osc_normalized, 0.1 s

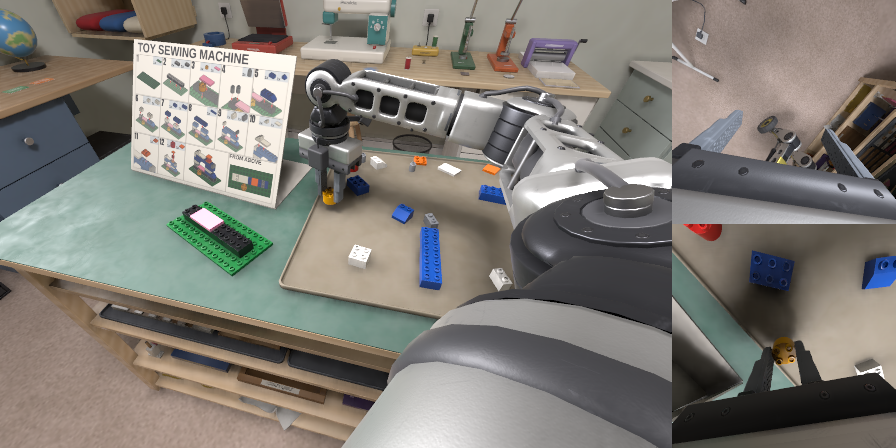R 441 -413 48, 1 0 -100, -99 -12 -1, 30. L 300 471 123, 0 0 -100, 72 -69 0, 110. Base. Head -47 42. Camera 97 -61 405, 51 -54 -67, -73 -68 0

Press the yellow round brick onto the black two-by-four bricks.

[-0.070, 0.106, 0.063, 0.000, 0.000, 0.000, 0.64, 0.000, 0.000, 0.000, 0.000, 0.000, 0.000, -1.00, 0.000, 0.000, 0.000, 0.000, 0.000]
